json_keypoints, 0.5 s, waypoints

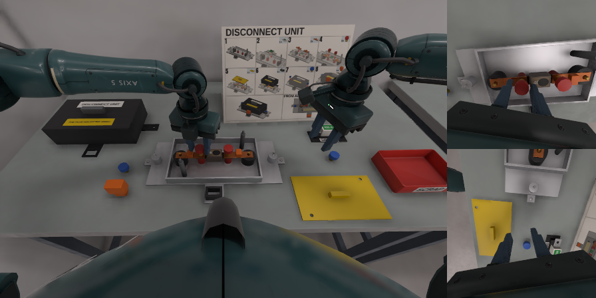R 425 -243 115, 0 0 -100, 95 33 0, 38. L 443 67 61, 0 0 -100, -29 -96 0, 36. Base. Head 0 50. Camera 106 0 458, 64 0 -77, 0 -100 0
{"right": {"points": [425.4, -242.6, 235.0, 397.4, -252.2, 115.2, 452.4, -233.3, 114.9]}, "left": {"points": [442.8, 66.8, 180.6, 435.1, 39.8, 60.6, 451.2, 93.5, 60.6]}, "base": [0.0, 0.0, 0.000], "head": [-0.001, 0.873]}

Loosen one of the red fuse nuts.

{"right": {"points": [425.2, -242.7, 235.1, 397.2, -252.4, 115.2, 452.2, -233.5, 115.0]}, "left": {"points": [442.9, 65.5, 180.7, 433.0, 51.6, 60.7, 453.2, 79.8, 60.8]}}
